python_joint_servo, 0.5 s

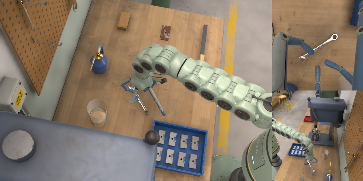R joints 4 32 9 -1 2 29 -60, 643 -182 57, 0 0 -100, 78 62 0, 37, tips 0 -25 165, 138 -45 166, 14 20 165, -14 20 165, -138 -45 166. Torso joints 305. Camera 614 438 1372, 3 -44 -90, -98 -19 6
arm.servo_j([0.062, 0.564, 0.156, -0.015, 0.038, 0.507, -1.046])
arm.gripper.move(0.037)
arm.move_thumb(0.000, -0.025, 0.165)
arm.move_index(0.138, -0.045, 0.166)
arm.move_middle(0.014, 0.020, 0.165)
arm.move_ring(-0.014, 0.020, 0.165)
arm.move_little(-0.138, -0.045, 0.166)
torso.move(0.305)

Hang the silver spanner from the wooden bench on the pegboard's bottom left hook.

arm.servo_j([0.059, 0.552, 0.158, -0.008, 0.028, 0.508, -1.048])
torso.move(0.259)
